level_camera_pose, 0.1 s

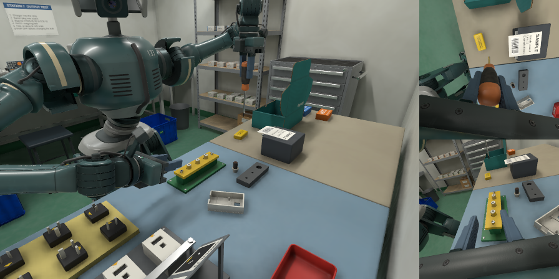R -107 311 516, 51 32 80, 84 1 -54, 41. L 128 143 827, -1 100 -1, 49 0 -87, 29. Base. Camera 413, 0 43 90, 100 1 0
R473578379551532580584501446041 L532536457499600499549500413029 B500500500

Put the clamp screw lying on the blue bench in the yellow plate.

R473576378553536577581507441056 L532536457499600499549500413000
